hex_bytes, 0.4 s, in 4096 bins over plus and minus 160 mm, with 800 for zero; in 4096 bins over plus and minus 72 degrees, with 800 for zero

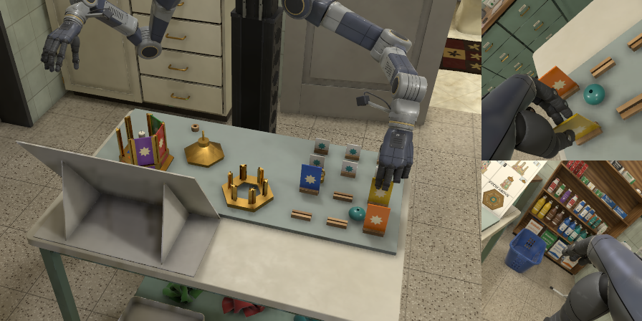R -530 808 1459, -11 90 -41, -23 -43 -87, 96, tips 15 -12 123, 21 106 124, 4 106 125, -13 107 122, -28 104 102. L 359 877 1009, 0 100 0, 30 0 95, 13, tips 15 -33 125, 23 -61 126, 6 -60 126, -10 -40 66, -21 -39 59. Base. Camera 1813, 0 63 78, 100 -1 0

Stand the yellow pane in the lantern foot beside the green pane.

800800800800800800000800800800800800800800800800800800800800800800802802830800800800FFF8017BC7FE8028757F3800865803800800800800800800800800800
